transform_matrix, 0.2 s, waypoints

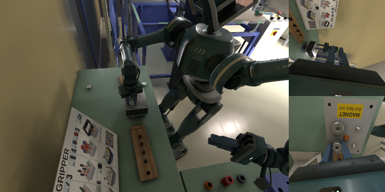R 445 18 122, -1 1 -100, -100 -1 1, 28. L 314 407 302, 74 -67 0, -1 -1 100, 13. Base. Camera 620 505 728, -31 -61 -73, -91 41 4
right matrix: 0.015 -1.000 -0.010 0.445 -1.000 -0.015 0.006 0.018 -0.006 0.010 -1.000 0.122; gripper: 0.028
left matrix: 0.673 -0.010 0.740 0.314 0.739 -0.013 -0.673 0.407 0.017 1.000 -0.002 0.302; gripper: 0.013
base: 0.000 0.000 0.000

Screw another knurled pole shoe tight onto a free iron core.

right matrix: 0.013 -1.000 -0.011 0.445 -1.000 -0.013 0.006 0.018 -0.006 0.011 -1.000 0.122; gripper: 0.044
left matrix: 0.673 -0.010 0.740 0.314 0.739 -0.013 -0.673 0.407 0.016 1.000 -0.002 0.301
